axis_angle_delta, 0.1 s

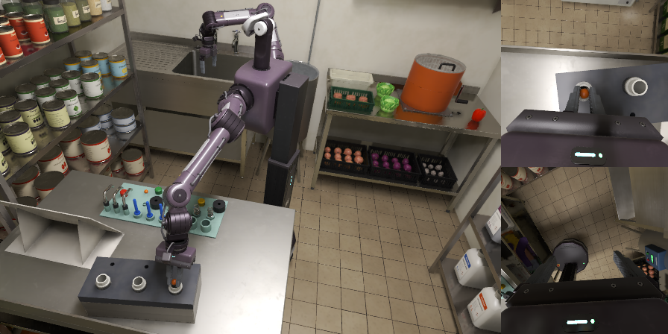R 484 -241 354, 0 0 -100, 0 -100 0, 110. L -86 866 179, -8 33 -94, 97 24 0, 17. Base. Camera -505 1290 1109, 32 -71 -63, -89 -45 6

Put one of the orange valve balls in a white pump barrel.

right position: 0.0 0.0 0.0
left position: -0.1 -0.1 -0.3; rotation: -0.12 0.67 0.74 0.1; gripper: 3.3
base: 0.0 0.0 0.0
